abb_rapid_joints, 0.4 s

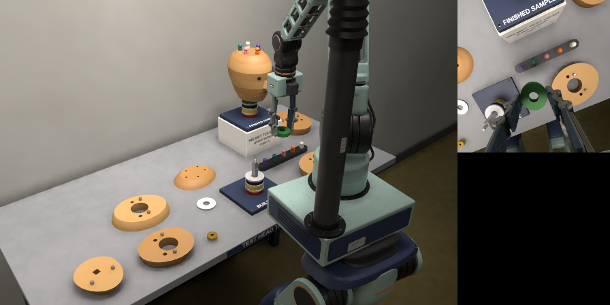R joints 33 16 21 124 -9 41 -7, 403 -97 177, 1 -1 -100, 0 -100 1, 50. Torso joints 341. Base. Camera -661 691 851, 76 -42 -50, -49 -87 -1
MoveAbsJ [33.1,15.6,20.9,123.7,-8.6,41.3,-6.7], vmax, fine, tool0;
g_MoveTo 50.2;
Set_torso [341.4];
Set_base [0.0,0.0,0.0];

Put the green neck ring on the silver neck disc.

MoveAbsJ [23.5,7.7,26.2,132.5,-5.2,40.8,6.3], vmax, fine, tool0;
g_MoveTo 44.8;
Set_base [0.0,0.1,0.0];
